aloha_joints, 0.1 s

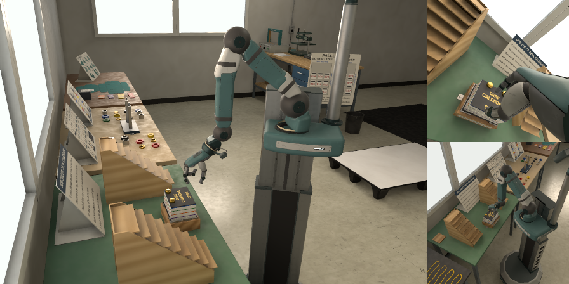R joints 72 39 140 -36 0, 196 -374 1038, 0 0 -100, 31 -95 0, 25, tips 15 19 125, 15 75 126, 6 43 74. Torso joints 878. Base. Camera 1455 -83 1750, -91 -16 -38, -18 98 2
[1.260, 0.685, 2.446, -0.635, -0.006, 0.26, 0.015, 0.019, 0.125, 0.015, 0.075, 0.126, 0.006, 0.043, 0.074, 0.878, 0.000, 0.000, 0.000]

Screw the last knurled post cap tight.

[1.261, 0.671, 2.467, -0.637, -0.006, 0.26, 0.016, 0.019, 0.124, 0.015, 0.074, 0.126, 0.006, 0.044, 0.074, 0.878, 0.000, 0.000, 0.000]
